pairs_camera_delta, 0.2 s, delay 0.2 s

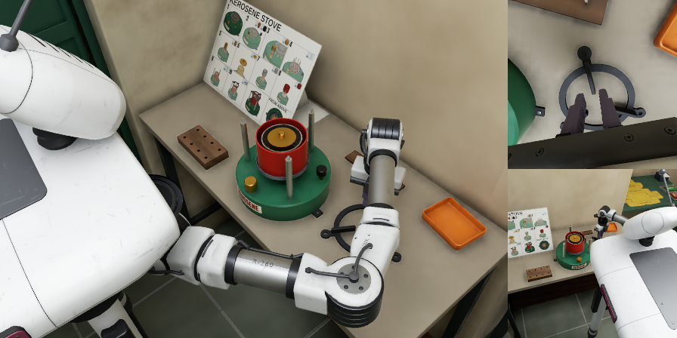R 285 80 1140, 8 68 73, 90 27 -34, 22. Base. Camera 1773, -8 -68 -73

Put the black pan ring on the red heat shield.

position x=+3 y=+28 z=+29 rotation rx=+0.0 ry=+0.1 rz=+0.0 | base forward=+0 left=+0 turn_left=+0.0
